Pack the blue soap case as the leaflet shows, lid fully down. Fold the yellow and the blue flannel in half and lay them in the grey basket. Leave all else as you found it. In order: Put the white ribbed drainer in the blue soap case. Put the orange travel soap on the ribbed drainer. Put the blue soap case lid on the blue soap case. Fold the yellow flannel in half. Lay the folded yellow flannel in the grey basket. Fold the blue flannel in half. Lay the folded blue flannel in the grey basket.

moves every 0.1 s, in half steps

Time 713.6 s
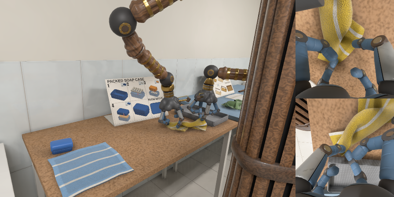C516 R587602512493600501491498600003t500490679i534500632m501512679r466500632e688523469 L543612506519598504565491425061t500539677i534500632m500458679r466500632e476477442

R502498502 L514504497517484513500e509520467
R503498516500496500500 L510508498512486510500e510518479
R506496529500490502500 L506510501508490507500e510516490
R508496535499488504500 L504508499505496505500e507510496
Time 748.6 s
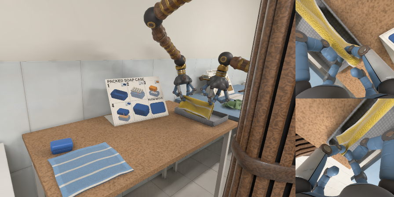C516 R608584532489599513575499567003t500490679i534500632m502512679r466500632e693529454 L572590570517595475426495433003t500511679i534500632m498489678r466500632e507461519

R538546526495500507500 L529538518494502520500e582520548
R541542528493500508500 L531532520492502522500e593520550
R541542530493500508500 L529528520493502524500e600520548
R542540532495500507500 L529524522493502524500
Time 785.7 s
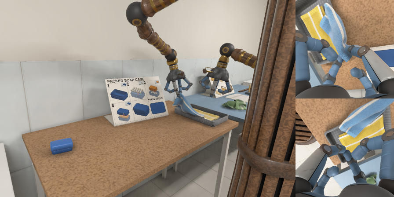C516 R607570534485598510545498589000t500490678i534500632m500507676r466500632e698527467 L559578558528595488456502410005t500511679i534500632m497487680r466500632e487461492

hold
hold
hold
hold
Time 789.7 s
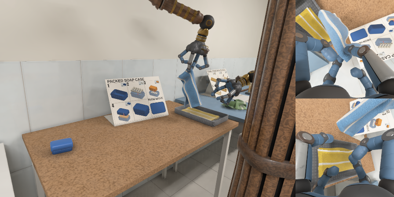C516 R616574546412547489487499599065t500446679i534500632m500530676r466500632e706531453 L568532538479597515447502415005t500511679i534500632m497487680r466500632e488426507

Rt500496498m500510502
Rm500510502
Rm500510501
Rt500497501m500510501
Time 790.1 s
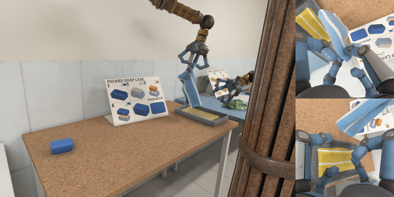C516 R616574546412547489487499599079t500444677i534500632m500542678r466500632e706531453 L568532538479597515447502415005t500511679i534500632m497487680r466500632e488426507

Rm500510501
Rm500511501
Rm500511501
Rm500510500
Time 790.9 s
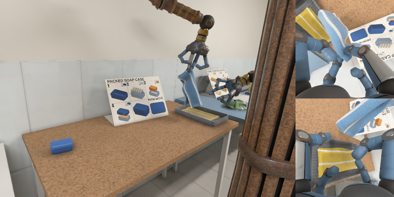C516 R616574546412547489487499599099t500441678i534500632m500559679r466500632e706531453 L568532538479597515447502415005t500511679i534500632m497487680r466500632e488426507

hold
hold
hold
hold
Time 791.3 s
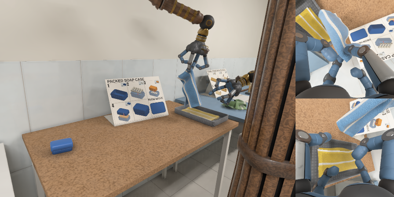C516 R616574546412547489487499599099t500441678i534500632m500559679r466500632e706531453 L568532538479597515447502415005t500511679i534500632m497487680r466500632e488426507

hold
hold
hold
hold
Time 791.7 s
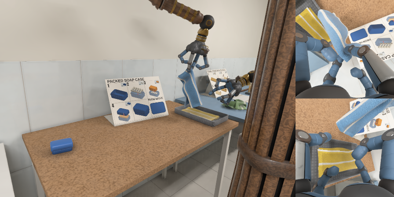C516 R616574546412547489487499599099t500441678i534500632m500559679r466500632e706531453 L568532538479597515447502415005t500511679i534500632m497487680r466500632e488426507

hold
hold
hold
hold
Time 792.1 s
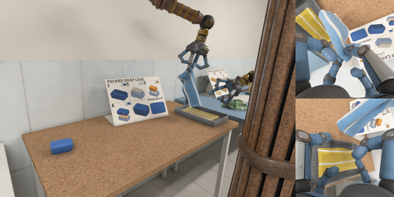C516 R616574546412547489487499599099t500441678i534500632m500559679r466500632e706531453 L568532538479597515447502415005t500511679i534500632m497487680r466500632e488426507

hold
hold
hold
hold
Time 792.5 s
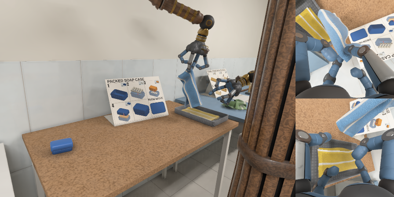C516 R616574546412547489487499599099t500441678i534500632m500559679r466500632e706531453 L568532538479597515447502415005t500511679i534500632m497487680r466500632e488426507

hold
hold
hold
hold
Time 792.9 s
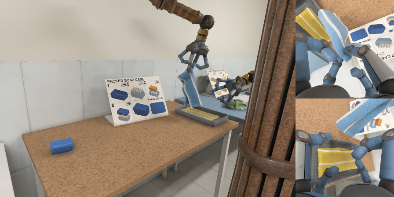C516 R616574546412547489487499599099t500441678i534500632m500559679r466500632e706531453 L568532538479597515447502415005t500511679i534500632m497487680r466500632e488426507

hold
hold
hold
hold
L504498499500486502500
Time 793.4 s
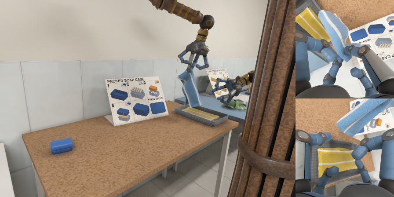C516 R616574546412547489487499599099t500441678i534500632m500559679r466500632e706531453 L568532538479597515447502415005t500511679i534500632m497487680r466500632e488426507

L504498499500472502500
L506498501500466500500
L504496501500464500500
L502496502500464502500e508516510
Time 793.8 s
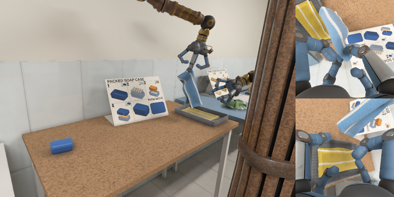C516 R616574546412547489487499599099t500441678i534500632m500559679r466500632e706531453 L568532539476597509469502405005t500511679i534500632m499487680r466500632e490431508

L504498499500464500500
L502496502500464500500
L502496502500462500500
L502496500500462500500
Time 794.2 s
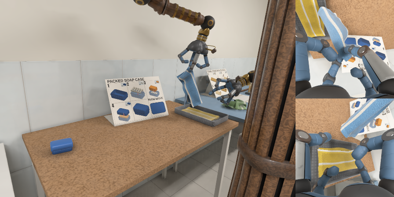C516 R616574546412547489487499599099t500441678i534500632m500559679r466500632e706531453 L568531539474597502497501400005t500512680i534500632m500487680r466500632e491435509

L502498500500464502500e503516503
L502498500500464500500
L502496502500464500500
L500496500500464500500
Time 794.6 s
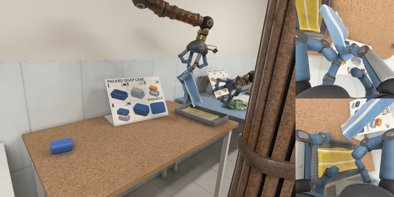C516 R616574546412547489487499599099t500441678i534500632m500559679r466500632e706531453 L568531540475597495524501403005t500512680i534500632m501487680r466500632e491439508

L502496500500464500500
L502498500500462500500e502514498
L502496500502462500500
L500496502502464502500
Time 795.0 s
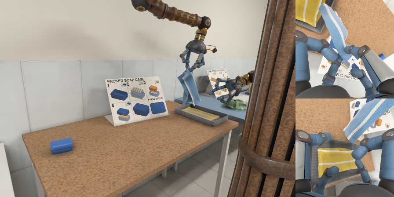C516 R616574546412547489487499599099t500441678i534500632m500559679r466500632e706531453 L568531540478597488551502414005t500512680i534500632m501487680r466500632e491442507

L502498500500464500500
L502498500500464500500
L500496500500464500500
L500496500500464500500e496510493
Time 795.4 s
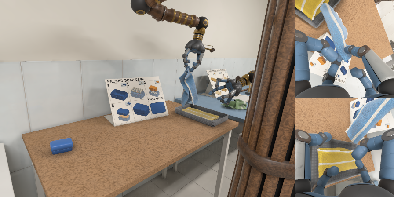C516 R616574546412547489487499599099t500441678i534500632m500559679r466500632e706531453 L568531540482597482573501431004t500512680i534500632m502487680r466500632e490447505

L500496500502462500500
L500496500502462500500
L500496500500464500500
L502496500500464500500
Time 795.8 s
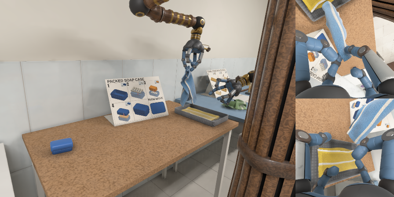C516 R616574545412547489487499599099t500441678i534500632m500559679r466500632e706531453 L568530541487597478589502455004t500512680i534500632m502488679r466500632e489450502

L502498500502464500500
L500498500502464502500e496510489
L500496498500464500500
L502496498500468500500
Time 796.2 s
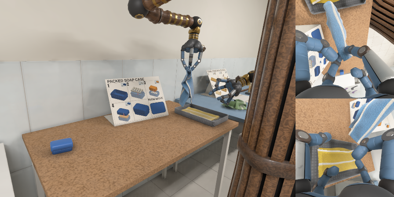C516 R616574546412547489487499599099t500441678i534500632m500559679r466500632e706531453 L568530541494597476598502481004t500512679i534500632m503488679r466500632e487452498

L502498498500476500500
L502498498500488500500
L502498498500496500500
hold
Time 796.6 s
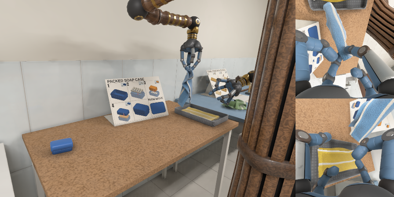C516 R616574545412547489487499599099t500441678i534500632m500559679r466500632e706531453 L568530541496597475600502493004t500512679i534500632m503488679r466500632e487454496

hold
hold
hold
hold
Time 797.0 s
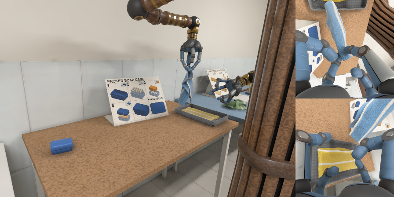C516 R616574546412547489487499599099t500441678i534500632m500559679r466500632e706531453 L568530541496597475600502492004t500512679i534500632m503488679r466500632e487454496

hold
hold
hold
hold
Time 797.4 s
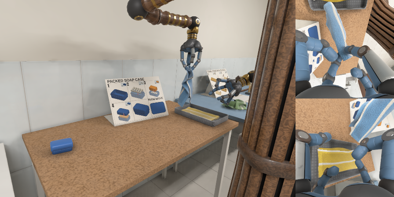C516 R616574546412547489487499599099t500441678i534500632m500559679r466500632e706531453 L568530541496597475600502492004t500512679i534500632m503488679r466500632e487454496

hold
hold
hold
hold
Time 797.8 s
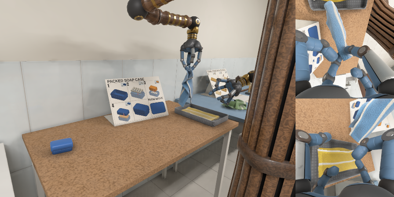C516 R616574546412547489487499599099t500441678i534500632m500559679r466500632e706531453 L568530541496597475600502492004t500512679i534500632m503488679r466500632e487454496

hold
hold
hold
hold
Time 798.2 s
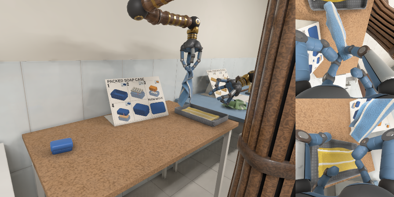C516 R616574546412547489487499599099t500441678i534500632m500559679r466500632e706531453 L568530541496597475600502492004t500512679i534500632m503488679r466500632e487454496

hold
hold
hold
hold
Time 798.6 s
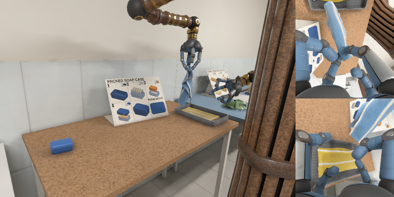C516 R616574546412547489487499599099t500441678i534500632m500559679r466500632e706531453 L568530541496597475600502492004t500512680i534500632m503488679r466500632e487454496

hold
hold
hold
hold
